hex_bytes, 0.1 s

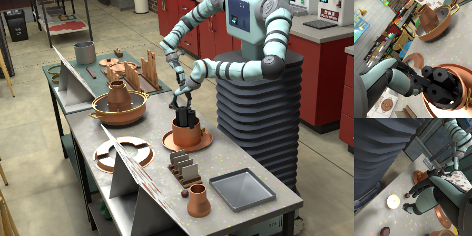R -39 787 2020, 0 100 -1, 38 -1 -92, 27, tips 13 20 104, 18 59 106, 4 59 105. L -31 759 1663, 0 100 2, 99 0 -11, 27, tips 13 -20 104, 17 -59 105, 3 -60 105. Base. Camera 1687, -3 44 90, 100 7 0

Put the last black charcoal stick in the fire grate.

800800800800800800AA1800800800800800800800800800805803825800800800D87800800800800800800800800800800800800
